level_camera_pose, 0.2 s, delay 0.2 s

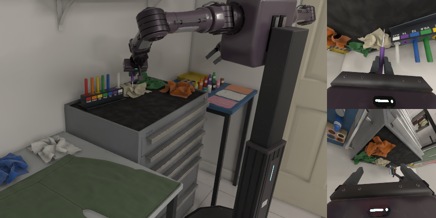R 303 387 1693, -72 67 -18, 24 0 -97, 110. L -129 431 1456, -20 66 73, -96 0 -27, 13. Base. Camera 1545, 3 39 92, 100 -7 0
R576597673428567482524500403110 L468608614480566573404500473013 B500500500

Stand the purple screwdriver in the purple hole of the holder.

L460605613457552574414500450000
